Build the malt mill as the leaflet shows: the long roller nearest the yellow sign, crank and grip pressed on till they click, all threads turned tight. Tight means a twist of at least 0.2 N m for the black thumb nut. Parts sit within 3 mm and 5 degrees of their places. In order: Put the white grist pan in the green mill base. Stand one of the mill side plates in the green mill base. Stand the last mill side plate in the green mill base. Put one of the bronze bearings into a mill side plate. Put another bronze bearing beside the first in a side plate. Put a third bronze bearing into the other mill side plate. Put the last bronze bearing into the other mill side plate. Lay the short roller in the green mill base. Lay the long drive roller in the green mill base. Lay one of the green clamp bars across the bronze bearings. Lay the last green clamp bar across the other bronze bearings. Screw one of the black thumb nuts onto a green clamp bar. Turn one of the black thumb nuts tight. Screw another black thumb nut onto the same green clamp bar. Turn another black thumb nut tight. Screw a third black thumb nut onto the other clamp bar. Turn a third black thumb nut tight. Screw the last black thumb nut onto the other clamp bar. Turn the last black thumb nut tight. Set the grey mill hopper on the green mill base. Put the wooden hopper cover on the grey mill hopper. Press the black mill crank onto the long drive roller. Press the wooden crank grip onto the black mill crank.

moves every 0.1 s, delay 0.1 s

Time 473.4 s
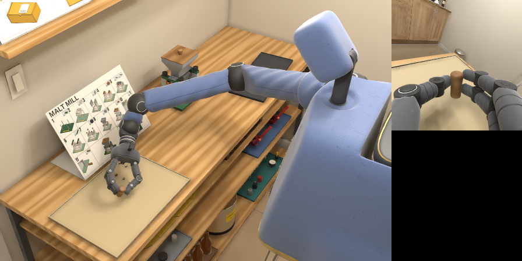C539 R439805548498535406409461487016t500480675i515519677m485518677e548756656

R523497558512491515500
R523496559511491515500
R523496558511490515500
R524497558512490514500e516456518
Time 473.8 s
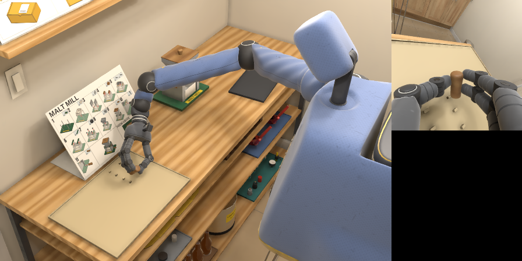C539 R449805574498549413423444470016t500480675i515519677m485518677e558738668

R525497557512489514500
R526497557512488513500
R527497557512488513500
R527497556512488513500e518463511
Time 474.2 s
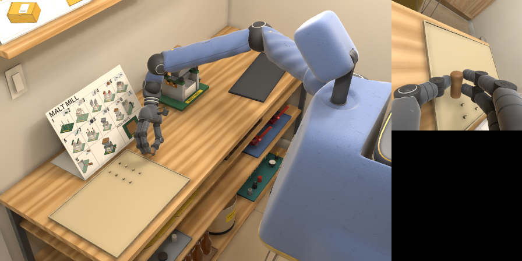C539 R459804600499562422443436449016t500480675i515519677m485518677e568721676

R529498556512487512500e518464508
R530497554511487511500e518468507
R532498553511486510500e518471507
R534497554512486510500e520471504
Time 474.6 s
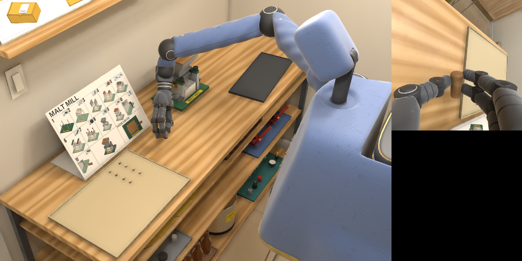C539 R472804625499573432466436431016t500480675i515519677m485518677e579707681

R536499552512486509500
R537497551511485509500
R539498550511484508500
R539498549511485508500e526479503
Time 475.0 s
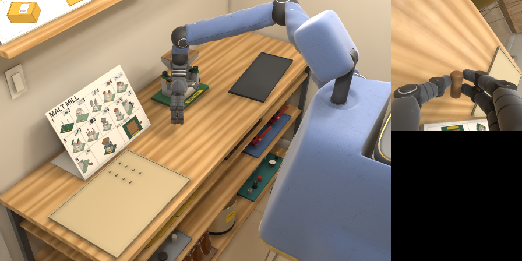C539 R488804649500583444492445417016t500480675i515519677m485518677e591696684

R540499548511485507500
R541498548512484506500
R541498548511484506500
R541498548511484505500e526490501
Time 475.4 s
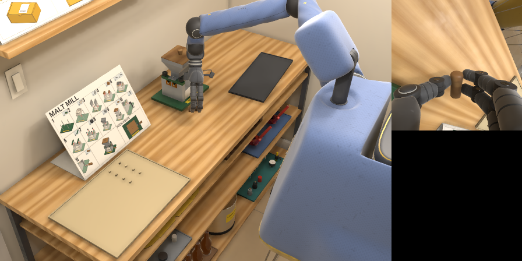C539 R505804671501591458517458411016t500480675i515519677m485518677e605688685

R541499549511484505500e525490500
R538498550511483504500e523492500
R535499551511483503500e518493499
R530499554511483503500e511494499
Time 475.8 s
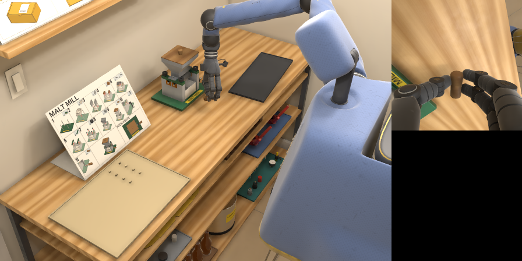C539 R522804694502596472542474413016t500480675i515519677m485518677e618684686

R525499557512482502500e505496499
R515498560512482502500e495494499
R505499561511483501500
R493499561510484500500
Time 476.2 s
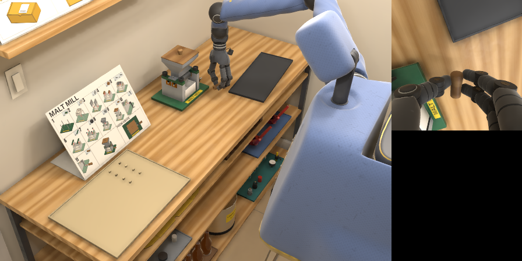C539 R531805719502599487565488425016t500480675i515519677m485518677e622682685

R482500560510485500500e460509500
R473501557510487500500
R468503554509489499500
R467505543507491499500e441521494
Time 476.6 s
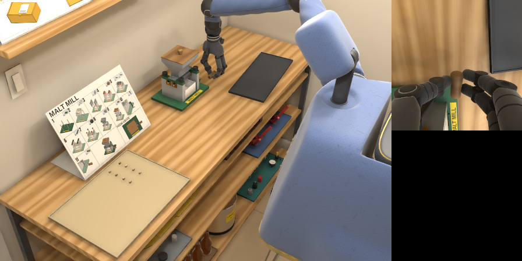C539 R522806746504600499579496439016t500480675i515519677m485518677e607683685

R471509532506493500500e450526494
R483512517e469522496
R493510505
R499505499
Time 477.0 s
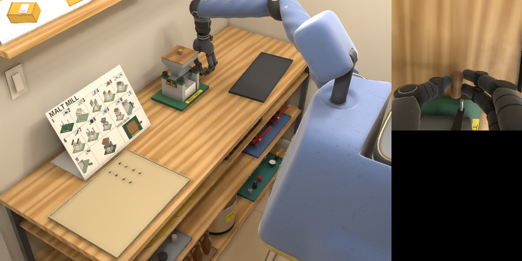C539 R513811758504600504584499445016t500480675i515519677m485518677e588690682

R499501498
hold
R499498498501500500500
hold
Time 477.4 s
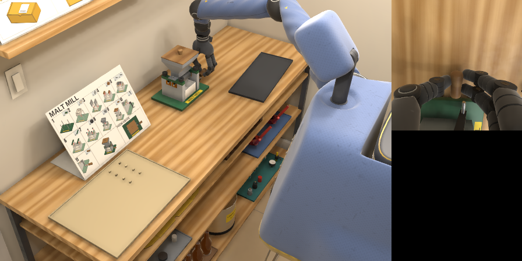C539 R512812758504600505584500446016t500480675i515519677m485518677e587691682

hold
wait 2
R501497499
hold
hold
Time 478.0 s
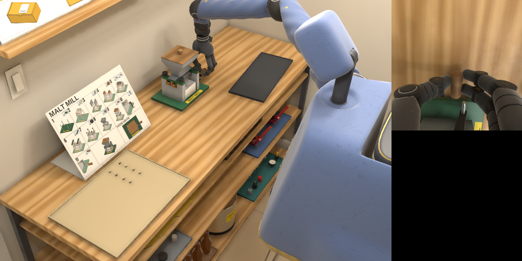C539 R512812758504600506584500446016t500480675i515519677m485518677e588691682

hold
hold
R501499498
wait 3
R501498497500499500500
R502497495501499500500
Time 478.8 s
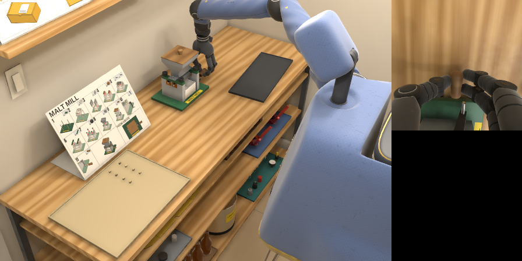C539 R512812758504600506584500446016t500480675i515519677m485518677e588691682

R503497494501499499500
R503497493501498499500
R502497493502498499500
R503496493
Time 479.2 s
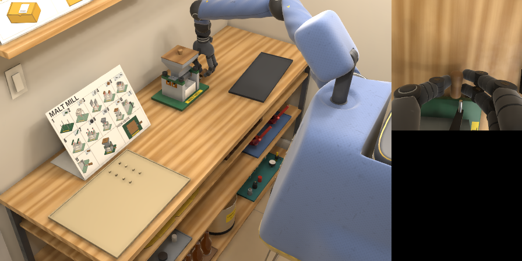C539 R513812756505600507585500448016t500480675i515519677m485518677e590690683

R502496493501499499500
R502497493501498499500
R501498493
R500498494
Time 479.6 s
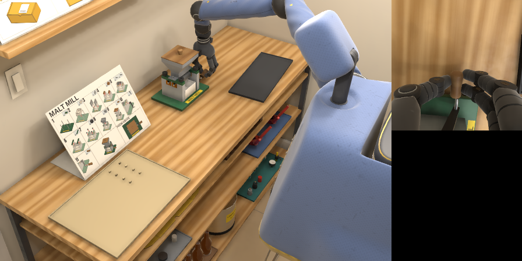C539 R514811754506599509586500449016t500480675i515519677m485518677e593688683

R499498495
R499499496
R500499497
R500499497501500500500
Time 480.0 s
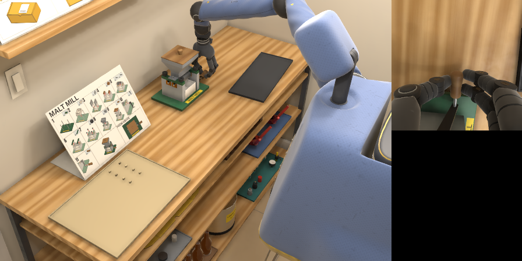C539 R514811753506599509586500450016t500480675i515519677m485518677e593688683

R500499497
hold
R501500498498501501500
R501500498495501503500
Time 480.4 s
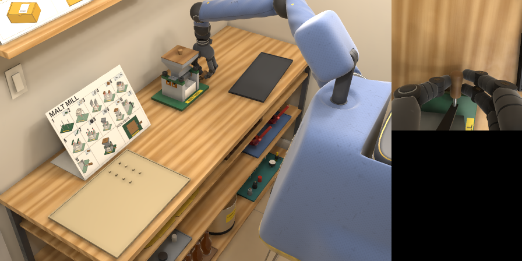C539 R514812752506599510586500450016t500480675i515519677m485518677e594688683

R501500498493502504500
R501500497492503505500
R500499497493502505500
R499499497495501504500
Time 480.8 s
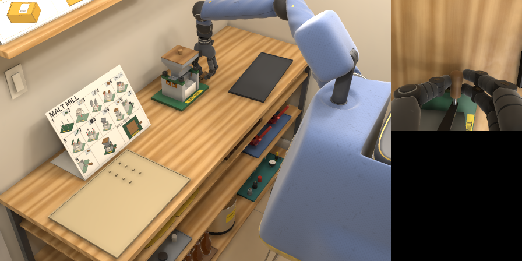C539 R514813751501600501585500447016t500480675i515519677m485518677e594691684

R498499497
R496499497
R495499498
R494499498
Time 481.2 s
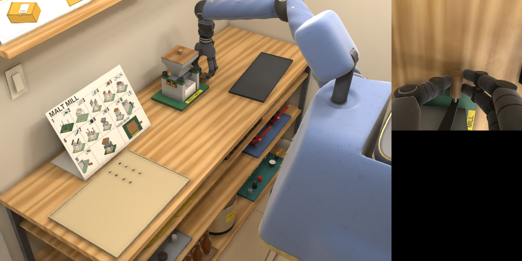C539 R512813751497600496584500446016t500480675i515519677m485518677e594692684

R495499499
R495498499
R495498498
R495498498
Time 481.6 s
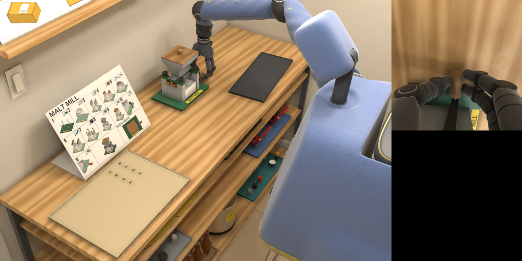C539 R510814751497600496584500446016t500480675i515519677m485518677e592693684

R495498497
R496498496
R497498495
R499498496
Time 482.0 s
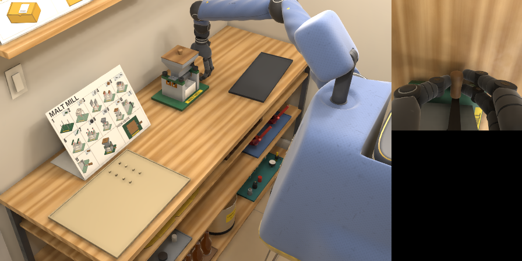C539 R508814750497600496584500446016t500480675i515519677m485518677e590693683

hold
hold
Ri500479491
R502498500
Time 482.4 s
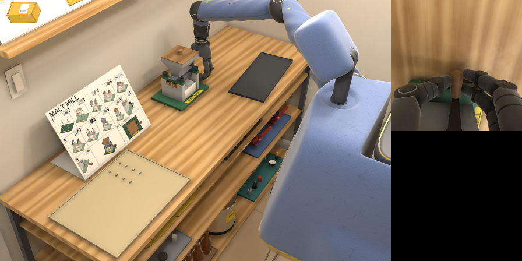C539 R507814750497600496584500446016t500480675i515519678m485518677e590693683

R503498502
R504498504
R504498504
R501498498
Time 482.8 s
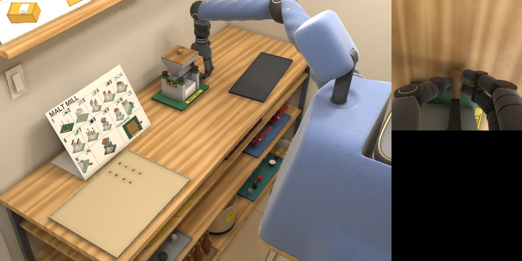C539 R508814751497600496584500446016t500480675i515519678m485518677e589693683

hold
hold
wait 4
R500498497
R499498496
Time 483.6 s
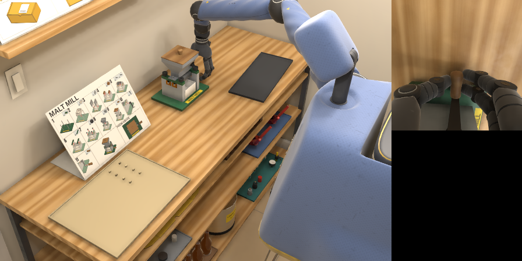C539 R508814751497600496584500446016t500480676i515519677m485518677e590693683

hold
hold
hold
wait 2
R499498497
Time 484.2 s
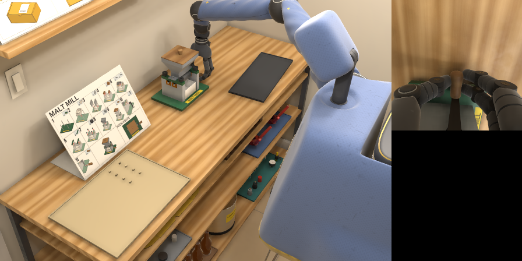C539 R508814750497600496584500446016t500480675i515519678m485518677e590693683

hold
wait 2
R501498499
R502497500
R502498501
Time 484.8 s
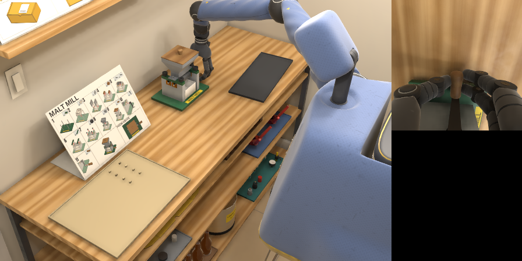C539 R507814750497600496584500446016t500480675i515519678m485518677e589693683

hold
hold
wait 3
R502497499
hold
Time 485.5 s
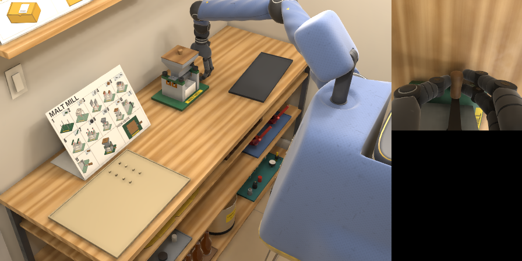C539 R508814751497600496584500446016t500480675i515519678m485518677e589693683

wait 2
Rt500512495i500489496m500491497
Rt500499500i500499500m500499500
Rt500499500i500501500m500501500
Rt500498500i500503500m500503500
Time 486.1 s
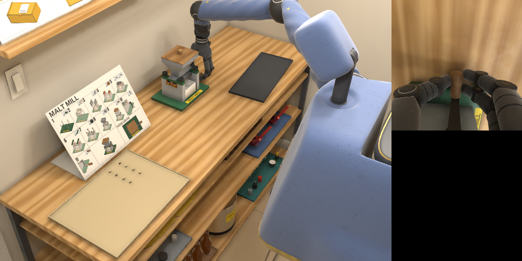C539 R508814751497600496584500446018t500478676i515520678m485518678e590693683

Rt500498500i500504500m500504500
Rt500492500i500508500m500510500
Rt500484500i500516500m500517500
Rt500479500i500521500m500522500
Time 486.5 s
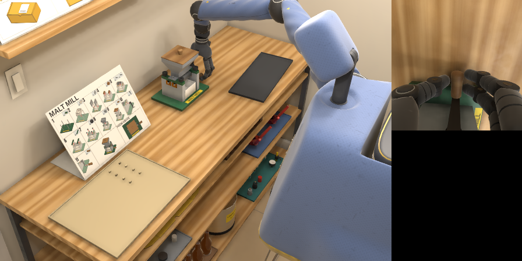C539 R508813751497600496584500446027t500474676i515525678m485523678e590693683

hold
hold
hold
hold
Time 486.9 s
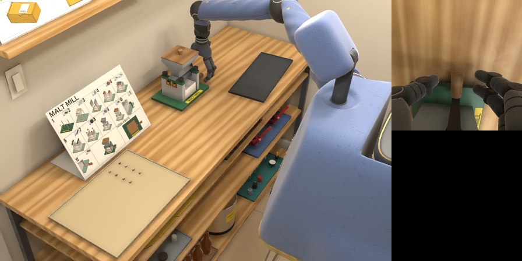C539 R508813751497600496584500446067t500454676i515544678m485544678e590693683

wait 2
R501495498
R501489498
R504477499
R508464499
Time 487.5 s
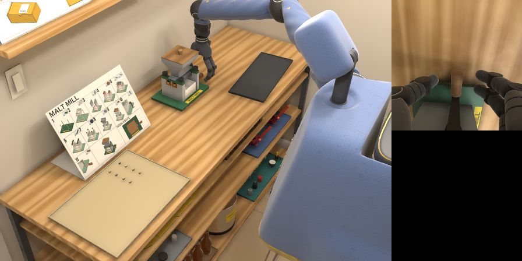C539 R508812751497600496584500446069t500453676i515545678m485545678e590692683

R514452499
R521444499
R525443499
R525451499
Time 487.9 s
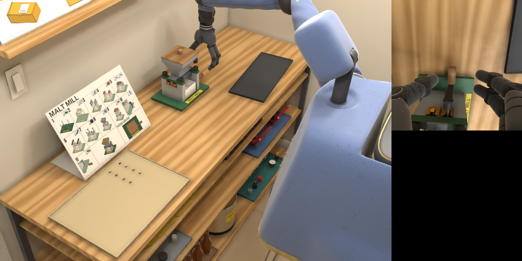C539 R514793751497600497584501446069t500453676i515545678m485545678e599682684

R520463499e507485498
R513476499e500490498
R507487498
hold
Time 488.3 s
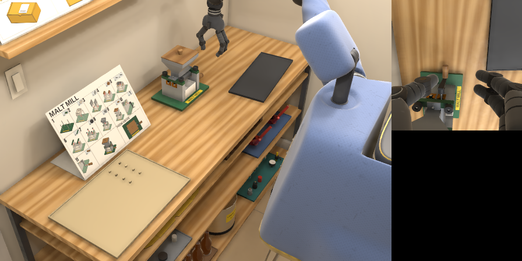C539 R522777751497600496584501446069t500453676i515545678m485545678e607674683

hold
hold
hold
hold
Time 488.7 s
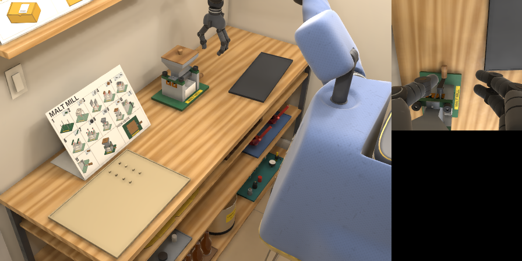C539 R523776752497600496584500446069t500453676i515545678m485545678e608674683

hold
hold
hold
hold
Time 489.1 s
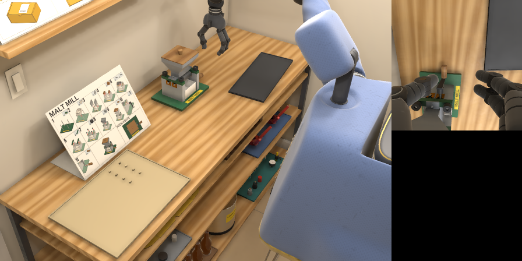C539 R523776751497600496584500446069t500453676i515545678m485545678e608674683

hold
hold
hold
hold
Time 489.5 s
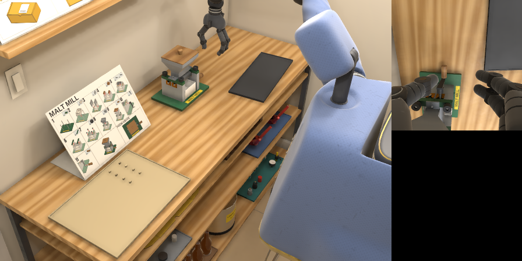C539 R523776751497600496584500446069t500453676i515545678m485545678e608674683

done
